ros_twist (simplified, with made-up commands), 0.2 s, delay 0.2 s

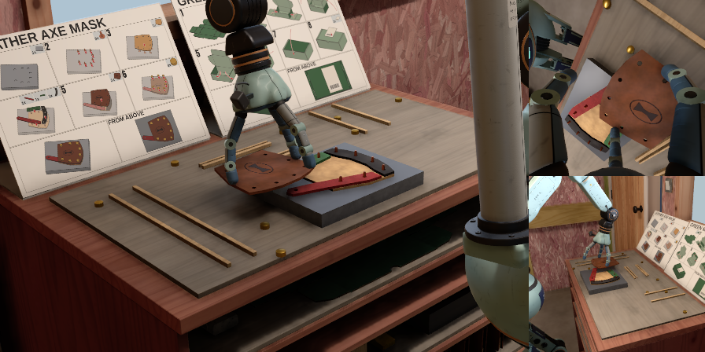R 366 154 89, -34 -1 -94, 94 5 -34, 134, tips 0 -71 149, 69 35 147, -68 35 147. Base. Camera -636 973 630, 72 -57 -40, -63 -77 -4

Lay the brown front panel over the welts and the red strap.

twist: {linear: {x: -0.006, y: -0.148, z: 0.009}, angular: {x: -0.02, y: -0.01, z: 1.31}}
gripper: {position: 0.119}
thumb: {thumb_x: 0.000, thumb_y: 0.000, thumb_z: 0.000}
index: {index_x: 0.000, index_y: 0.000, index_z: 0.000}
middle: {middle_x: 0.000, middle_y: 0.000, middle_z: 0.000}
cmd_vel: {linear: {x: 0.000, y: 0.000}, angular: {z: 0.00}}
